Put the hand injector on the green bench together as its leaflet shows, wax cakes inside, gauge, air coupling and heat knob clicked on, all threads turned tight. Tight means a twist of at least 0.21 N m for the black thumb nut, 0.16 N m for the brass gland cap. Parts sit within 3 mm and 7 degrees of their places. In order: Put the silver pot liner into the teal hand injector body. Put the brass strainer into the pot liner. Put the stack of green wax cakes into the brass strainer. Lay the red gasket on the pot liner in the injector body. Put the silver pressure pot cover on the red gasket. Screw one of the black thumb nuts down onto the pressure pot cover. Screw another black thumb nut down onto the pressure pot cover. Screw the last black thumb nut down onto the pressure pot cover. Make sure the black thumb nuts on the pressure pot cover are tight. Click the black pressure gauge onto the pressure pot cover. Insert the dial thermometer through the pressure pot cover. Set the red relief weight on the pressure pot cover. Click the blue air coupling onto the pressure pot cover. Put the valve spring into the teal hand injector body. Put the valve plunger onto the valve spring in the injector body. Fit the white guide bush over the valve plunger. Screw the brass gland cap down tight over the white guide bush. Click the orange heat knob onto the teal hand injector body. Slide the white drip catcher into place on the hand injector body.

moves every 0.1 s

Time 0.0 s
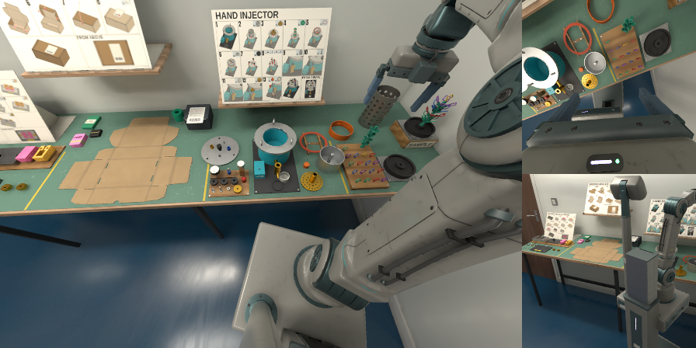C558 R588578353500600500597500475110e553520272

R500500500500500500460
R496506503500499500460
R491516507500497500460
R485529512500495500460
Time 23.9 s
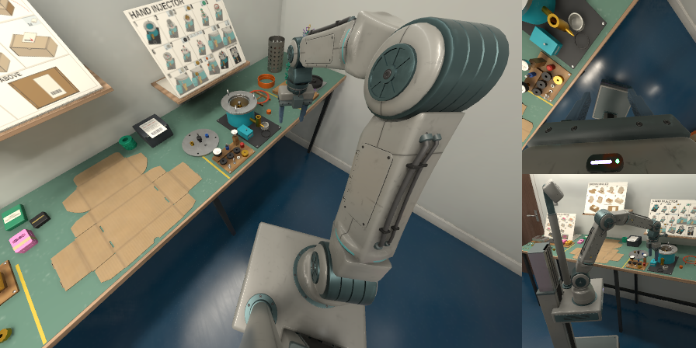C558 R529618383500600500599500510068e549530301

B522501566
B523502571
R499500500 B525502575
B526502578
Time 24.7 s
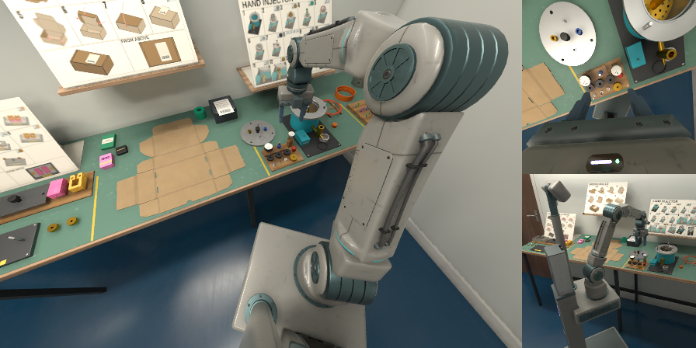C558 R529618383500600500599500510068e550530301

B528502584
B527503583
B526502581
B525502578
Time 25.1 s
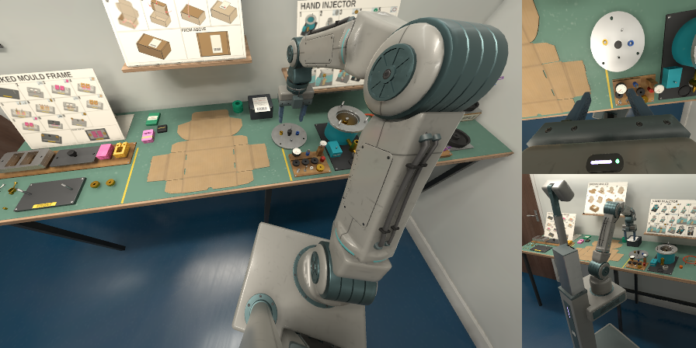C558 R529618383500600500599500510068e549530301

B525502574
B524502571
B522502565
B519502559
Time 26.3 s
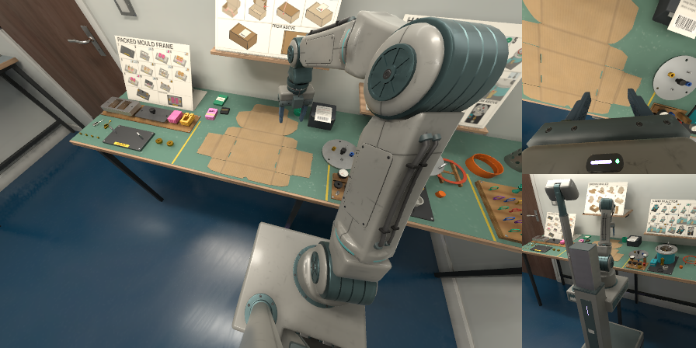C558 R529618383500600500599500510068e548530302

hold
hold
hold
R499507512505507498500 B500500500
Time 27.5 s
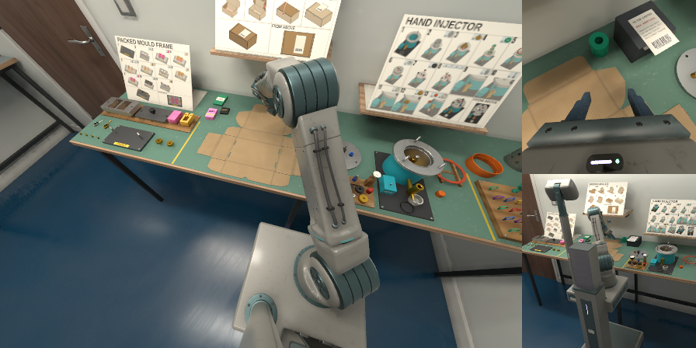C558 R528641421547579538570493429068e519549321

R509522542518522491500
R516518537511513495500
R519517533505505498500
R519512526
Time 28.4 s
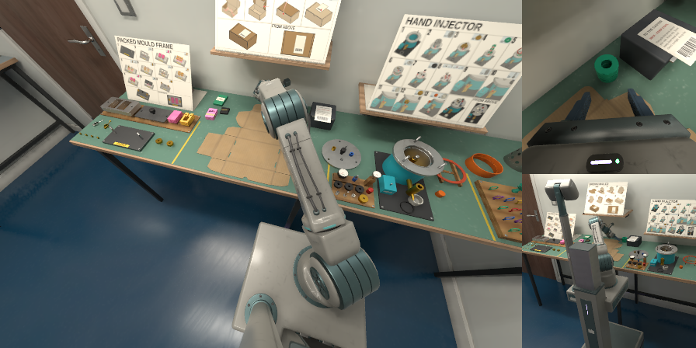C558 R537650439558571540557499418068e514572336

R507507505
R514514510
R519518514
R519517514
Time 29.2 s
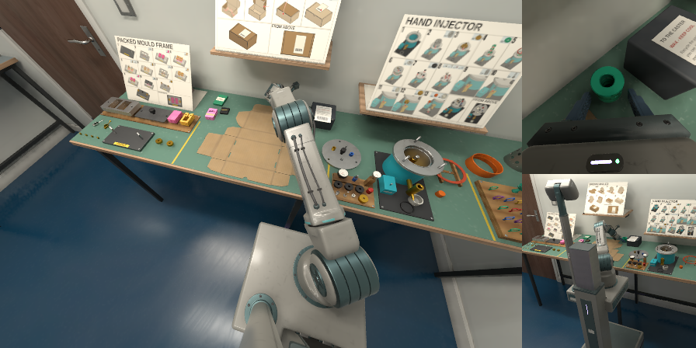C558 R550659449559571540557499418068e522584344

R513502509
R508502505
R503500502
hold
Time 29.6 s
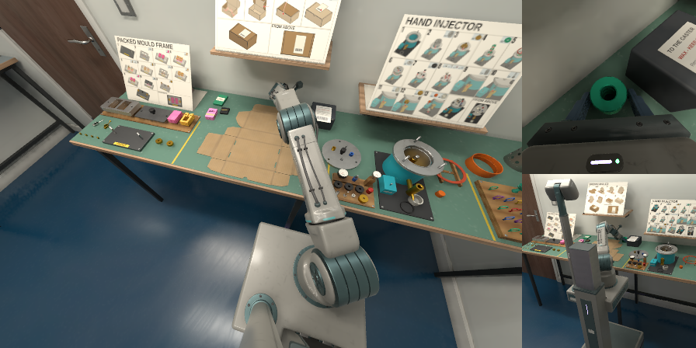C558 R553660452558571540557499418068e525587345

R501499500500500500479
R500500500
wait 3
R500500500500500500492
hold
hold
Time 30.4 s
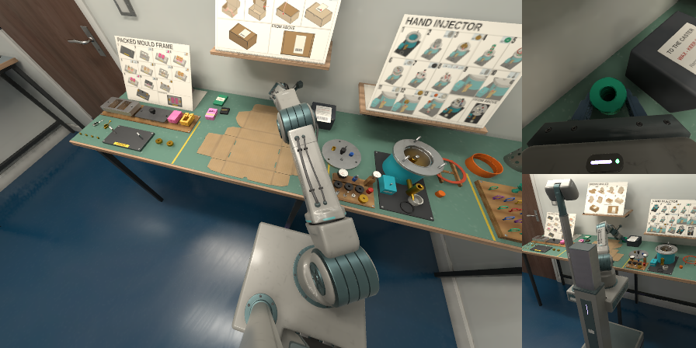C558 R553659452558571540557499418054e525587346

R498494498
R496489495
R492488486
R488493476
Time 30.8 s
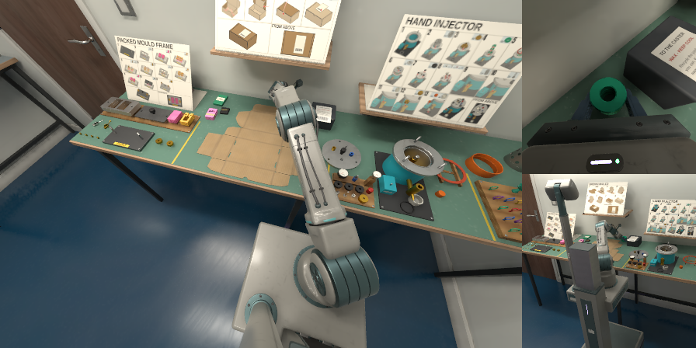C558 R552656449558571540557499418054e523582343

R483496468
R482498463
R483499461e483470478
R485499461
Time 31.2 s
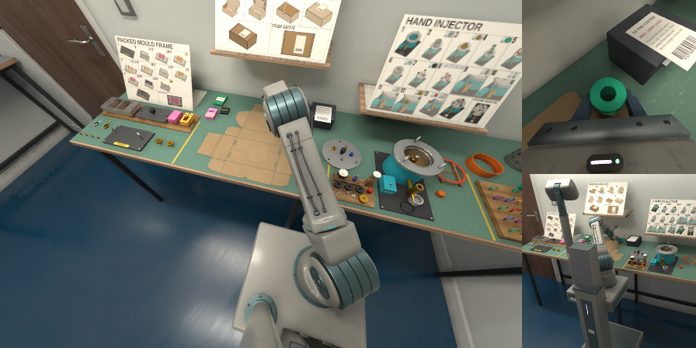C558 R545655434558570540558499418054e515569334

R489499460
R494499459
R503500459
R510501460
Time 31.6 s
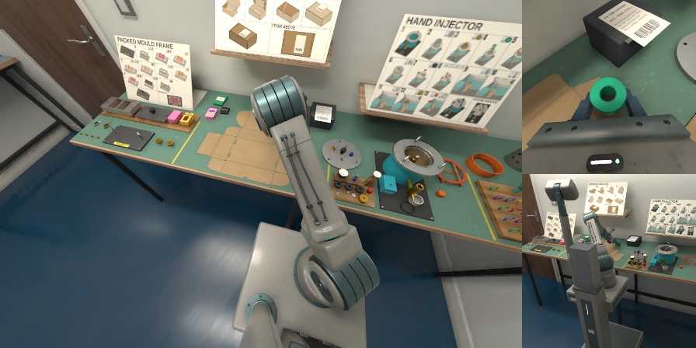C558 R543655417558571540558499418054e508558324

R516501462
R520501464
R524502466
R526502468
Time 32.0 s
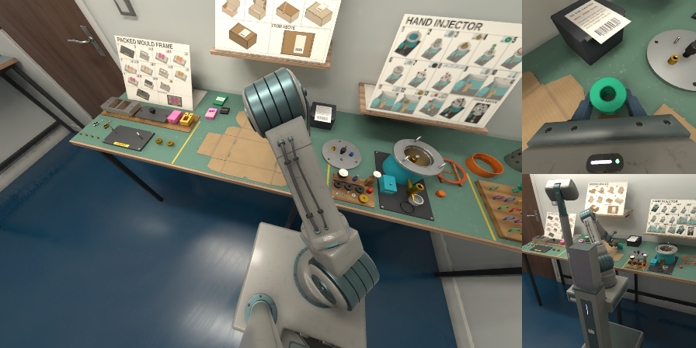C558 R551656401558571540558499418054e506551317

R523501472
R517501478
R509501488
R504500496
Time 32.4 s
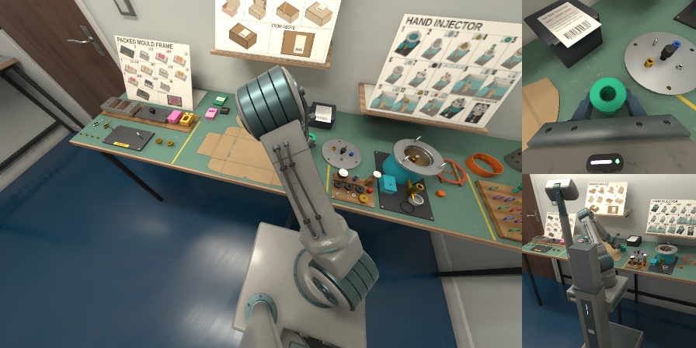C558 R558656392558571540557499418054e504549313

hold
hold
hold
R500502501
R500505500
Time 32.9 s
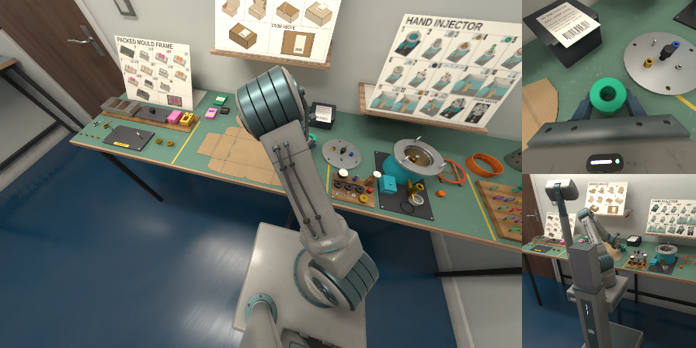C558 R558656392558571540557499418054e504549313

R500506500
R500505500
R501504500
hold
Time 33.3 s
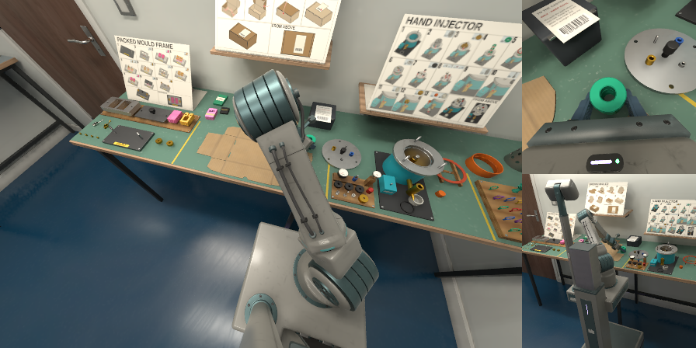C558 R558659392558571540557499418054e503551314

R500500499
hold
hold
R500500500500500500514
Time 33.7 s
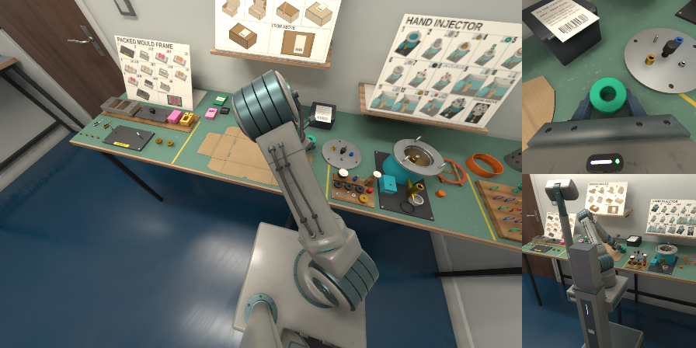C558 R558659392558571540557499418055e502551314

hold
hold
R500501500496500505500
R500501500491500512500
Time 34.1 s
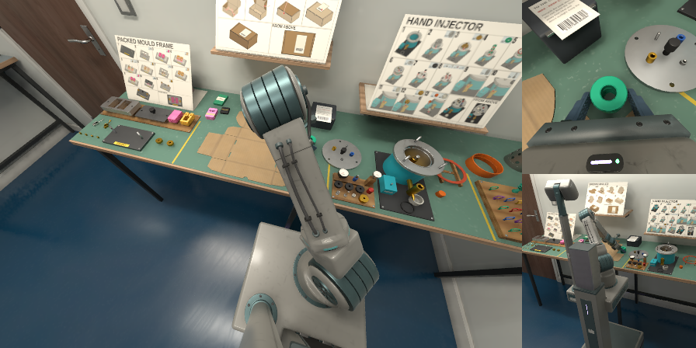C558 R559659392555575537557498418068e506550315

R502500500488501518500
R501499499486500521500e574480507
R499500499486500522500
R498501499486500522500
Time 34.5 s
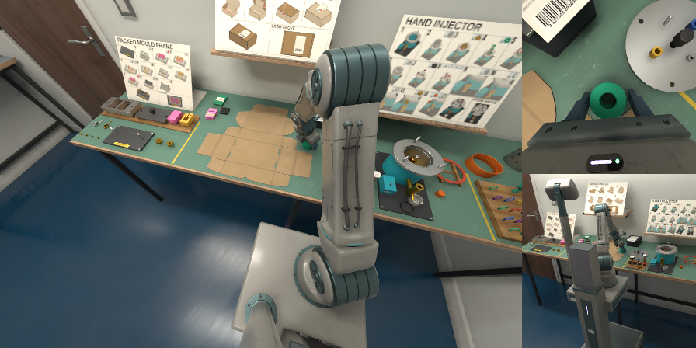C558 R558660391531593520557499418068e535542318

R498502499485500522500
R498502499485500522500
R498502499489500518500
R498503499493499513479
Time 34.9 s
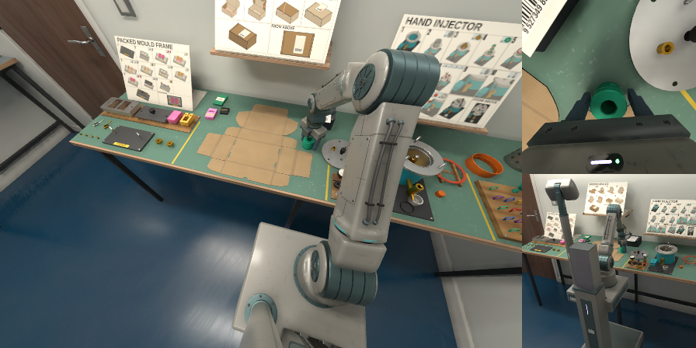C558 R557661391504600502557499418066e555545322

R498502500496499507500
hold
hold
R500502499500500500492
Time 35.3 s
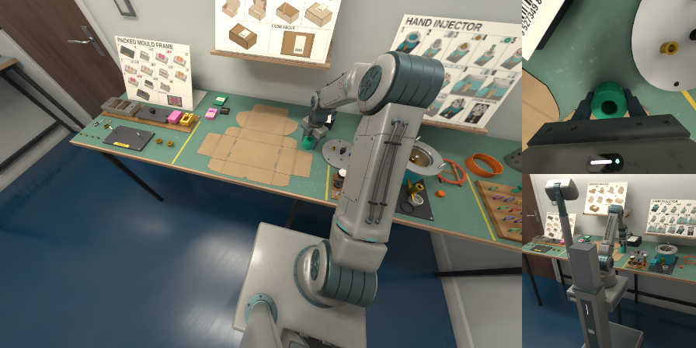C558 R557661391501600500558500418054e559546323

hold
hold
R500487500
R502473499
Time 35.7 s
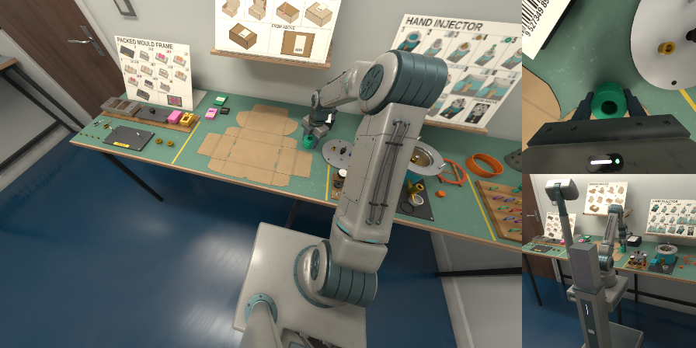C558 R557657391500600500558500418054e559546322

R512462496500498500500
R525463491500496500500
R541470485500494500500
R553479479500492500500
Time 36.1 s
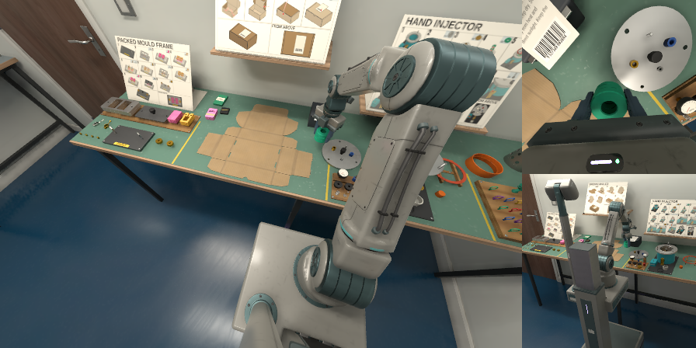C558 R570644386500600500563500423054e562539313

R558484477500491500500e526491477
R559485476500491500500
R559485476500491500500
R559484477500491500500
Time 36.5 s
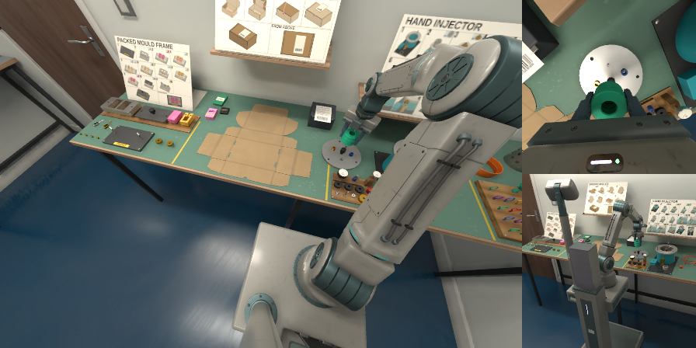C558 R595637377500600501573501432054e573535304

R559485477499491499500
R560485476500491499500
R559484476500491500500
R559484476500491500500
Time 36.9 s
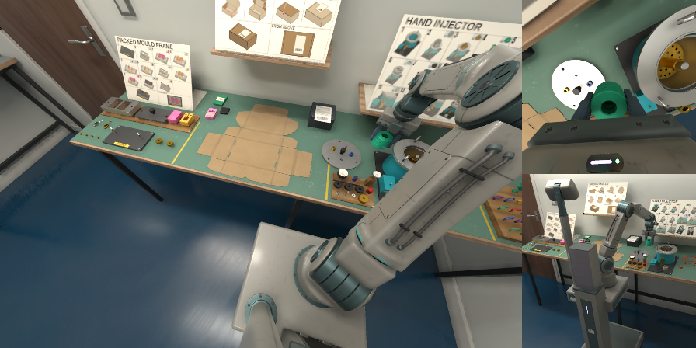C558 R620630367500600500582500442054e581535297

R559485477500490500500
R559486477500490500500
R556489477499491499500
R551494480500491499500e525511492
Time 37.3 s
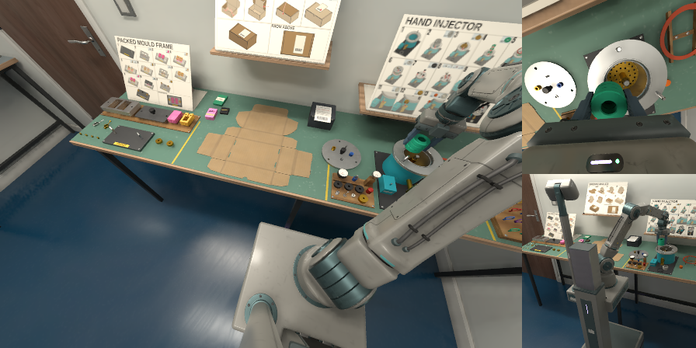C558 R645625357500600500589500455054e591538293

R534504486
R518512492500498500500
R505510498
R501504500
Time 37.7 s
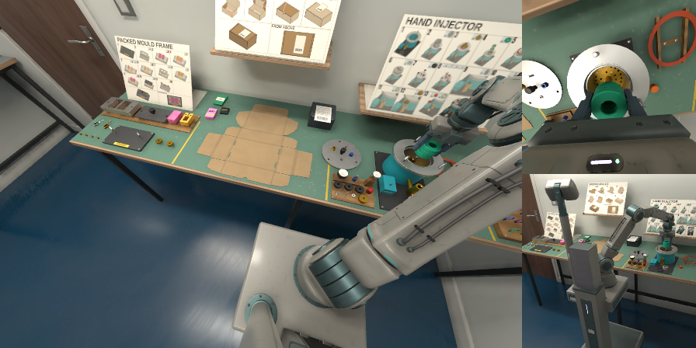C558 R652629354500600500591500458054e597541292

hold
hold
R499505502
R499509503501500499500
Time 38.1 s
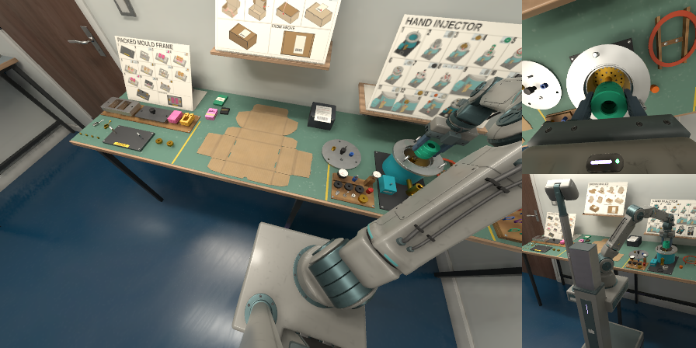C558 R652630355500600500591500458054e597541292

R499512502
R500512501
R500512500
R500513500
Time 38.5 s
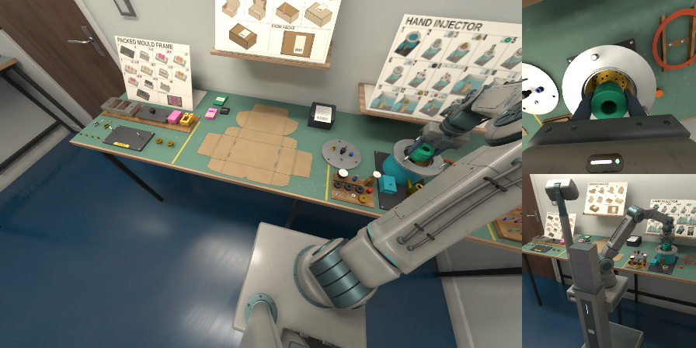C558 R652636355501600501591500458054e598542293

R500516500
R500520500
R500523500
R500523500
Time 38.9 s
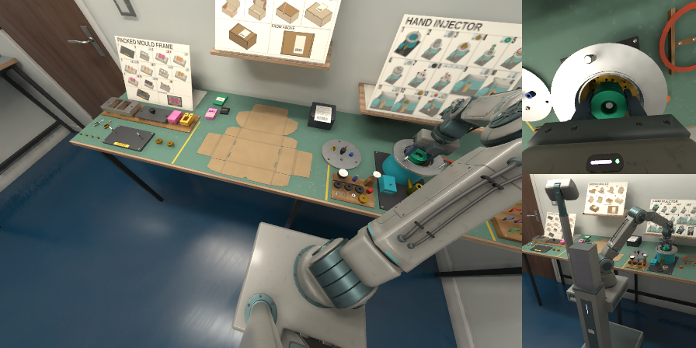C558 R652644355501600501591500458054e600545295

R500519500
R500513500
R500508500
R499507500
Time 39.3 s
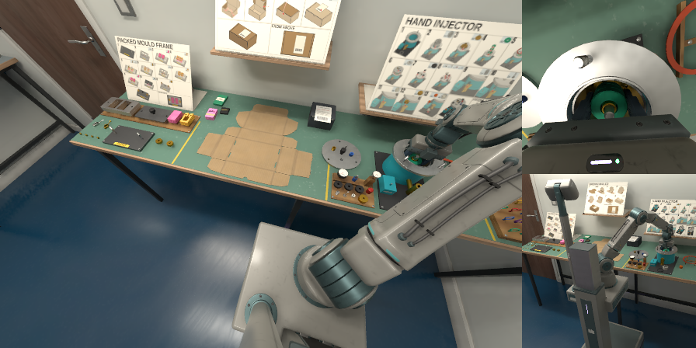C558 R652650355501600501591500458054e602547296

R499505500
hold
hold
R500500500500500500510
R500500500500500500506
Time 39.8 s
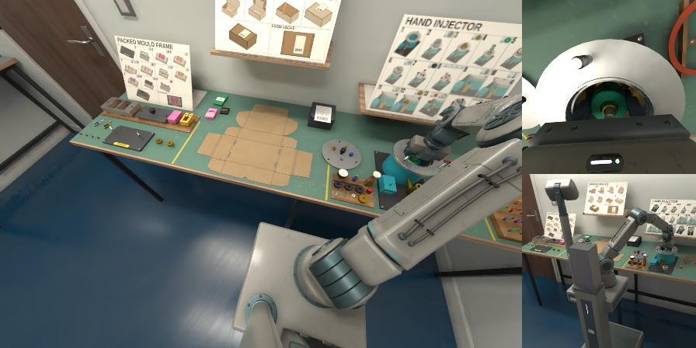C558 R652651355501600501591500458054e602548296

hold
R500500500
R500493500
R500481500
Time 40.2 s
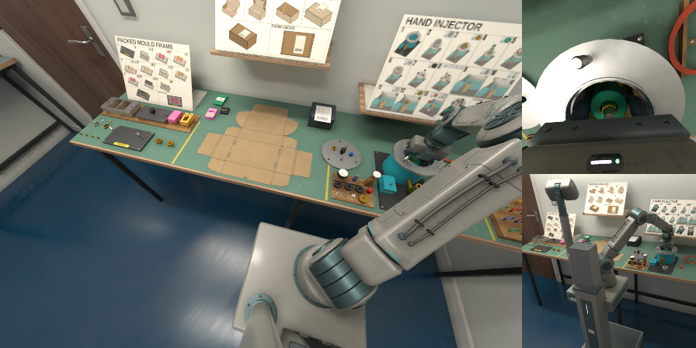C558 R652650355501600501591500458060e602547296

R500467500
R500456500
R504457499500503500500
R511467496500508500500
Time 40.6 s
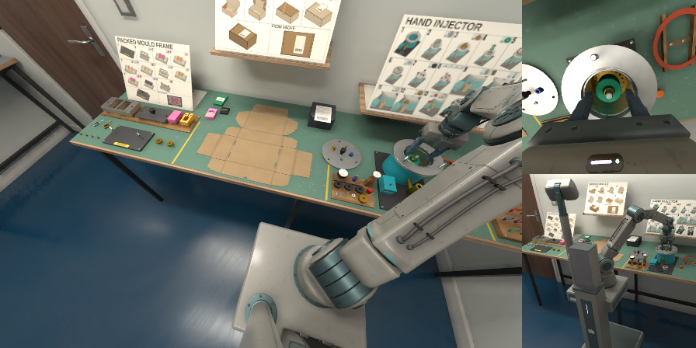C558 R652634355501600501590500456060e598542293

R524483492499517501460
R539496487499528501460
R550505483500535500470
R555507481500539500500e528527504
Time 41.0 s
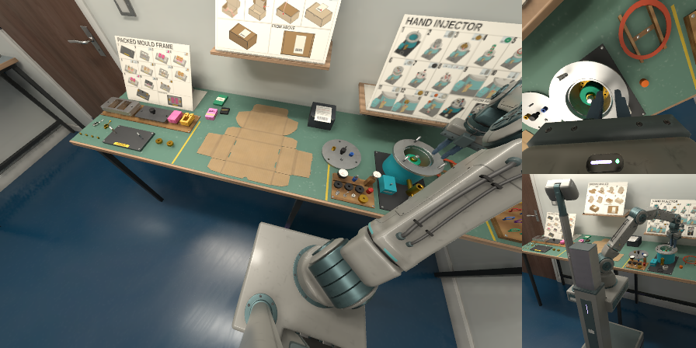C558 R667630350501600500568500427020e603547294

R556507480500540500500
R557508480500540500500
R552511482500538500500
R545517485500536500500
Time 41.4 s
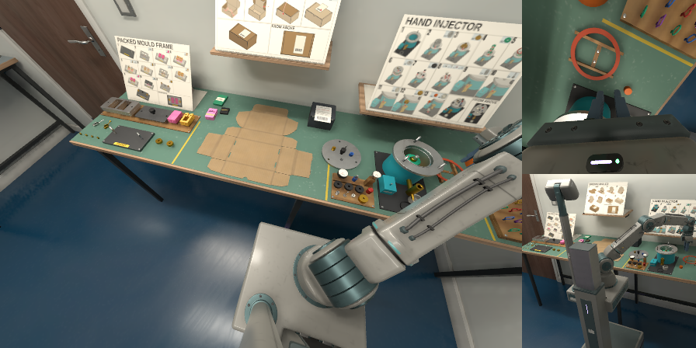C558 R690633342500600500516500401019e616563297

R534526489500527500500
R520535493500513500500
R509535497
R503529499
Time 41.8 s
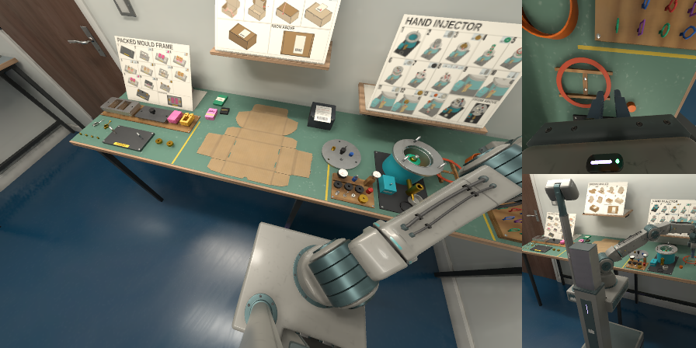C558 R700647339499600499492499400019e623577298

R501519500
R500509500
hold
hold
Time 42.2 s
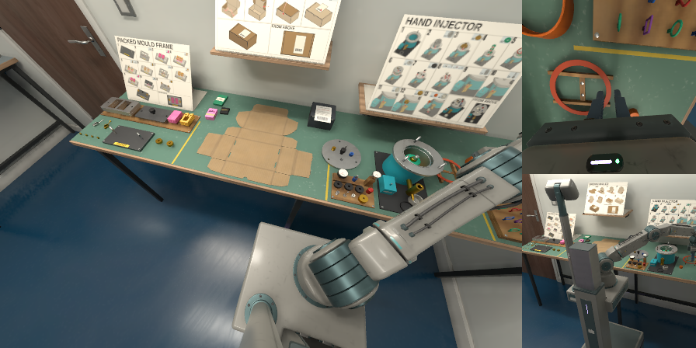C558 R701652339500600499492499400019e624579298

hold
hold
R499508500
R499515500
R500518501
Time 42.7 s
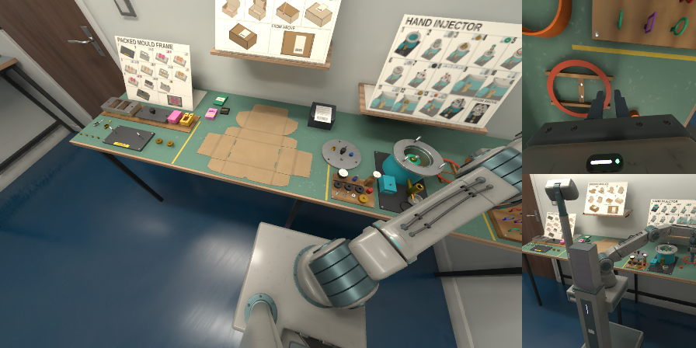C558 R700655339500600499492499400019e624579299

R500516500
R500511500
R500506500
R500502500
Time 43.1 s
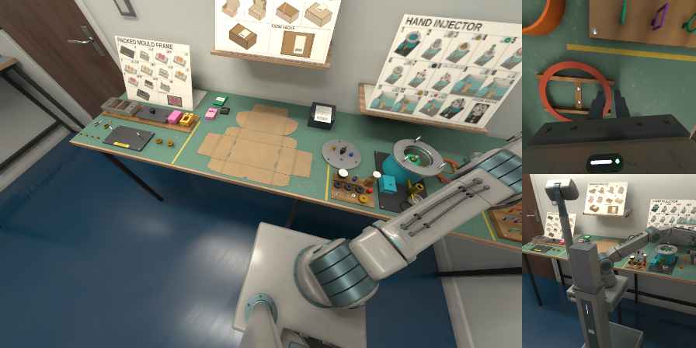C558 R701660339500600499492499400019e625581299

hold
hold
R500500500500500500481
hold
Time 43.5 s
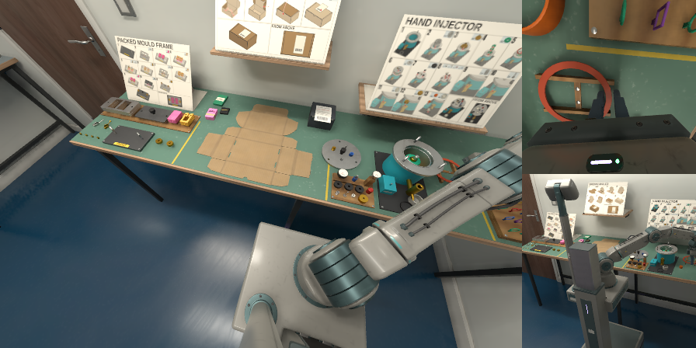C558 R700660339500600499492499400011e625581299

hold
hold
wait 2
R500487500
R500472500
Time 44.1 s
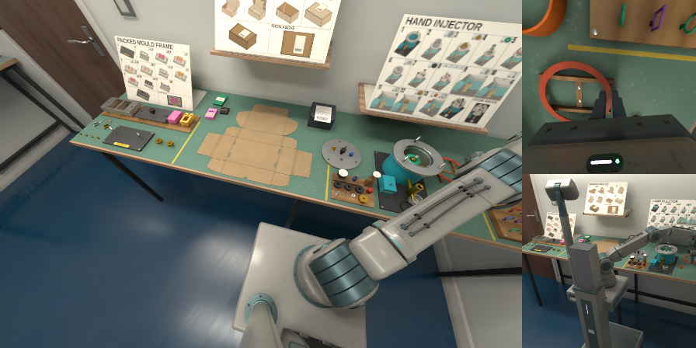C558 R700657339500600499492499400011e624580299

R499455500
R498447500
R493444500
R485448501500497500500
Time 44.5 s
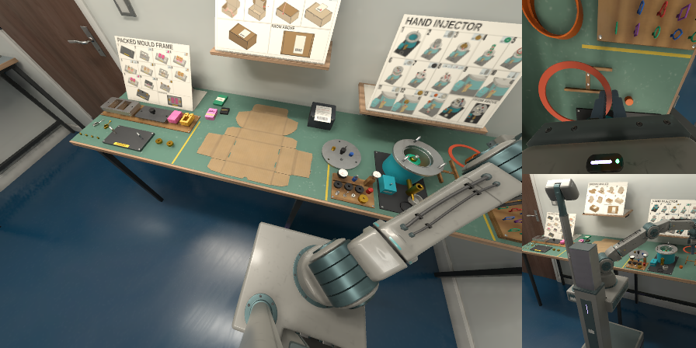C558 R699635339500600500492500400011e622573298

R468461502500489500500
R453475503500482500500
R443484502499479500500
R440489503499478501500e462453484
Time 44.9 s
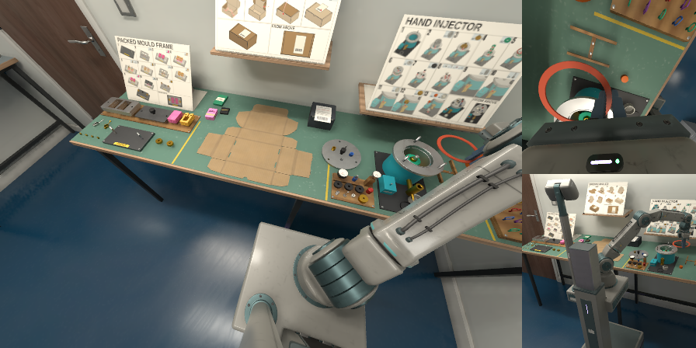C558 R679624340501600499519499402011e608551294

R443493503500478501500e466462484
R449496502500479501500e469470486
R462501501500486501500
R477506501500494501500
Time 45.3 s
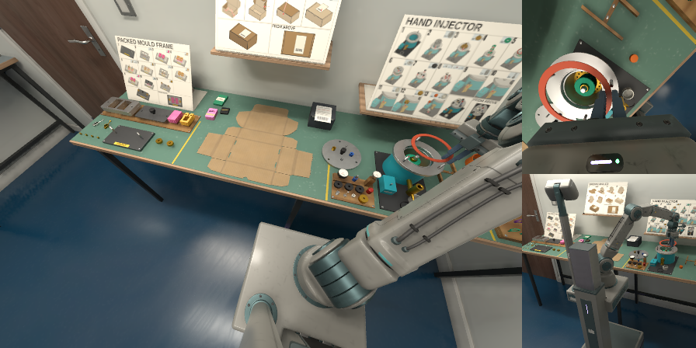C558 R660624340500600500542500409011e595538288

R490506500
hold
R500499501500500500500
hold
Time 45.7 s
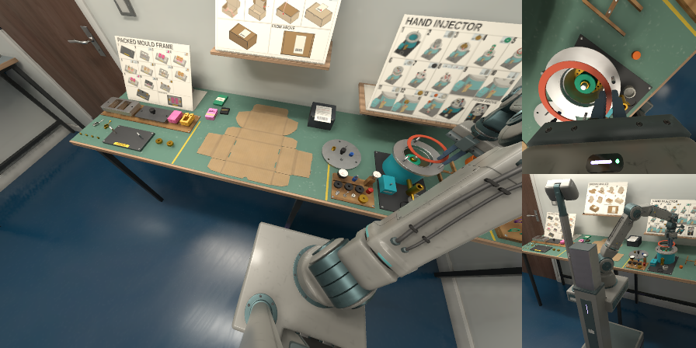C558 R658625341500600500543500410011e594537288

R500501500
R500507500
R500513500499500499500
R501519500
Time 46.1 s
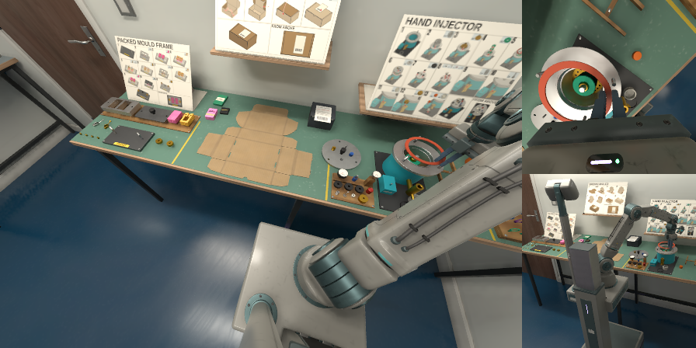C558 R658628341500600499543499410011e594538289

R500520500499500499500
R500516499
R500510500
R500505500
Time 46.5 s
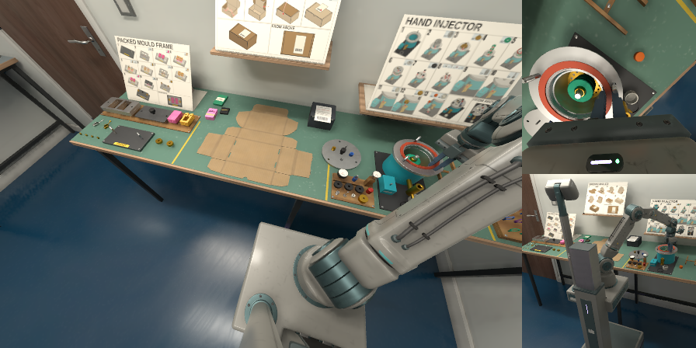C558 R658634341501600498543498410011e596539290

hold
hold
R500501500499500500510
R500501500499500500509
R500501500500500500500
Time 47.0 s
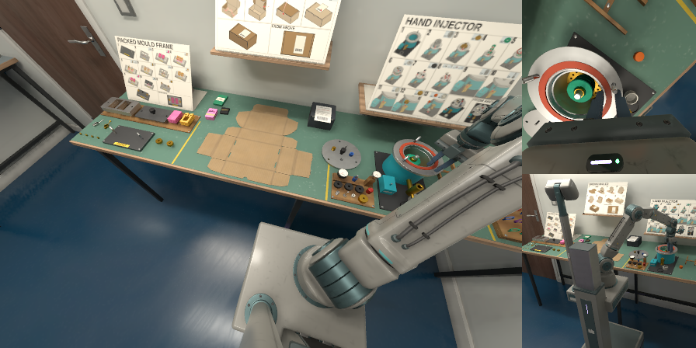C558 R658635341501600497543497410020e596540291

hold
R500492500
R500479500
R497468501
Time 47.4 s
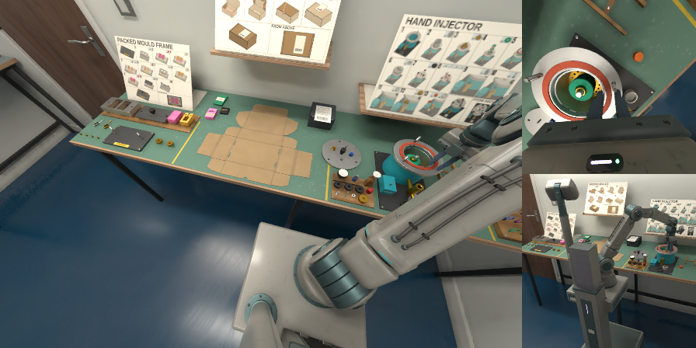C558 R658631340501600498543497410020e595539290

R494462504
R484470510500497500515
R470487518500494500500
R458504524500491500500
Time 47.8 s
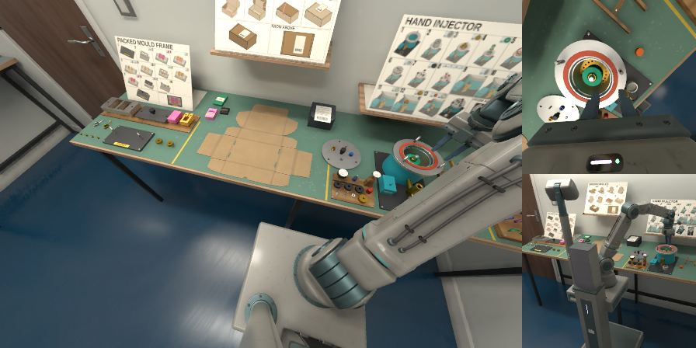C558 R651620345501600498546498411035e589535289

R451512528500490500500
R447515530500490501500
R446515531501490501500
R446515531501489501500
